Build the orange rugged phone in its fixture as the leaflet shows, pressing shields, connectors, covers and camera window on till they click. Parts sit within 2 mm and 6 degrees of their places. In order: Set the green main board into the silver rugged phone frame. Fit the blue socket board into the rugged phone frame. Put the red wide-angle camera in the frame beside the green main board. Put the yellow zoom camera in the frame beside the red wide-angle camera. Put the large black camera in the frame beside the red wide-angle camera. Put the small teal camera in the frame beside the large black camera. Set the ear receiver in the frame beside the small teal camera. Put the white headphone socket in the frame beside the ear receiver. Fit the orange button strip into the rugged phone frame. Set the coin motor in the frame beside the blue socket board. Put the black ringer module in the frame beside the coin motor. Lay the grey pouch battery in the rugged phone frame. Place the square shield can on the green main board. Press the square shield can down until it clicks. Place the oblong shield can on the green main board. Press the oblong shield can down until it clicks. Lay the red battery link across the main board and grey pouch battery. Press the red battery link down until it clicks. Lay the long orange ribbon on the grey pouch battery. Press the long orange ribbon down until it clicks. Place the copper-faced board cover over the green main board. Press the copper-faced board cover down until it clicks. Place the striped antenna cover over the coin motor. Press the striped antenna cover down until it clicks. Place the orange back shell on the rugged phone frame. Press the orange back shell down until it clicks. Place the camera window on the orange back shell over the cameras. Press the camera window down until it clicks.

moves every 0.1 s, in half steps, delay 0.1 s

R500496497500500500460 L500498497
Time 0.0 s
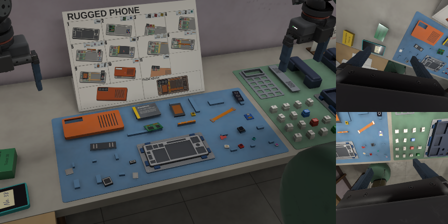C540 R594632456500600500589500546110e708597405 L419635420500600500589500546110e376597302

R485506497500500500460 L487498490
R459520498497500500460 L465498480
R427536496495500497500 L436498464
R401548497492502496467e412448563 L416500453
R388558497492502496500e400448568 L407498448
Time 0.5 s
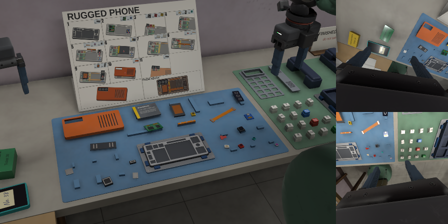C540 R580639456502600496589500546056e697590413 L408635414500600500589500546110e373599293

R385560497493502498500e392458570 L404496447
R387562498492502499500e384470571 L404496447
R388560497492502499500e382478567 L407496448
R388560497492502499500e375486565 L420496455
R387560498493502498500e368494563 L439496465
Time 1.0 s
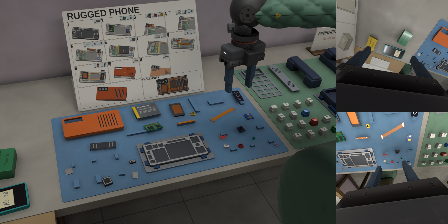C540 R551656456504599488590502544056e669582430 L384635401500600500589500546110e369603277

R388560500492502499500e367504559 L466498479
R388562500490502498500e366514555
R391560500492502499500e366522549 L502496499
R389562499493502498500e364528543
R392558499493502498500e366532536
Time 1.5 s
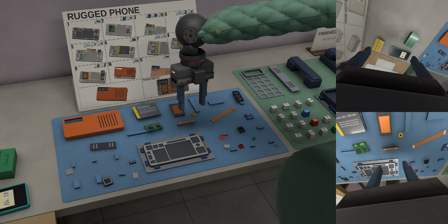C540 R520673457507598480591502542056e637584443 L379635399500600500589500546110e369603274

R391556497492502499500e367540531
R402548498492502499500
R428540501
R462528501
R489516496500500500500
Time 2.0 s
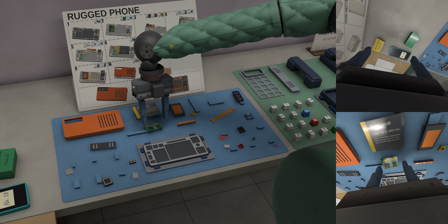C540 R499685457508596474591503541056e613591447 L379635399500600500589500546110e369603274

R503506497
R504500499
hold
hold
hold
